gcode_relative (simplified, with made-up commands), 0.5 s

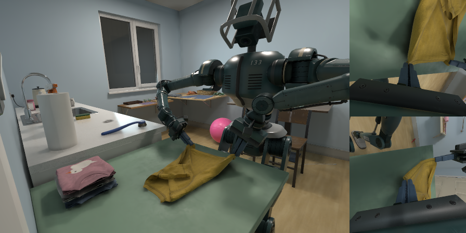R 340 -134 872, -1 81 -58, -1 58 81, 2. L 328 91 896, 1 -40 -92, 0 -92 40, 2. Base. Camera 897 369 1182, -66 -71 -23, -72 69 -5

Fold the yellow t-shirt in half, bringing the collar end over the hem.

T1 G91 G1 X-1.3 Y0.0 Z-2.2 A-0.5 B0.0 C0.0 S0.0
T2 G91 G1 X-6.5 Y-19.8 Z4.3 A16.1 B0.3 C0.3 S2.6
